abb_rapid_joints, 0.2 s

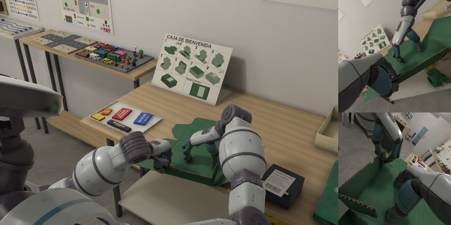R joints 92 23 -52 71 89 -87 -66, 819 -42 23, 2 1 -100, -22 98 0, 84, tips 21 6 153, 30 110 155, 6 110 154. L joints 61 16 -39 124 -7 -106 50, 682 41 44, 18 4 -98, -96 -23 -18, 10, tips 22 -46 151, 29 -76 153, 6 -76 153. Torso joints 367. Base. Camera -97 -578 898, 68 51 -52, 60 -80 -1
T_ROB_R: MoveAbsJ [92.4,23.2,-51.7,71.0,89.2,-86.5,-65.5], vmax, fine, tool0;
T_ROB_R: g_MoveTo 84.2;
T_ROB_R: Set_thumb [21.2,5.8,153.4];
T_ROB_R: Set_index [29.9,110.3,154.7];
T_ROB_R: Set_middle [6.0,110.4,154.4];
T_ROB_L: MoveAbsJ [60.8,16.1,-39.4,123.6,-6.9,-106.4,49.8], vmax, fine, tool0;
T_ROB_L: g_MoveTo 9.7;
T_ROB_L: Set_thumb [22.4,-46.1,150.6];
T_ROB_L: Set_index [29.3,-76.0,153.1];
T_ROB_L: Set_middle [5.8,-76.4,153.2];
Set_torso [366.6];
Set_base [0.0,0.0,0.0];

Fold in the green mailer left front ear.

T_ROB_R: MoveAbsJ [92.0,23.0,-52.3,70.3,88.4,-86.0,-65.7], vmax, fine, tool0;
T_ROB_R: g_MoveTo 86.9;
T_ROB_R: Set_thumb [21.3,5.4,152.9];
T_ROB_R: Set_index [30.0,113.6,154.5];
T_ROB_R: Set_middle [5.9,111.2,155.3];
T_ROB_L: MoveAbsJ [60.9,16.0,-39.3,123.3,-6.8,-106.2,49.8], vmax, fine, tool0;
T_ROB_L: g_MoveTo 0.0;
T_ROB_L: Set_thumb [22.4,-51.7,149.5];
T_ROB_L: Set_index [29.3,-71.5,152.1];
T_ROB_L: Set_middle [5.8,-73.6,152.6];
